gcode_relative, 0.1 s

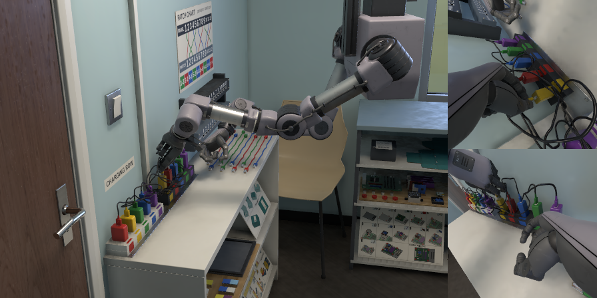R 555 -43 78, -15 74 -65, 99 6 -15, 9, tips 15 29 109, 22 63 109, 5 44 74, -11 40 66, -27 38 59. L 737 109 126, 64 12 -76, 11 96 25, 6, tips 22 -38 125, 21 -52 120, 5 -65 125, -11 -32 67, -26 -32 61. Base. Camera 561 1787 785, -2 -94 -34, -100 3 -3

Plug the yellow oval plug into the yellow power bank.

T1 G91 G1 X0.0 Y0.0 Z0.0 A0.0 B0.0 C0.0 S9.9
T2 G91 G1 X0.2 Y-0.6 Z-0.1 A0.0 B0.0 C0.0 S0.0
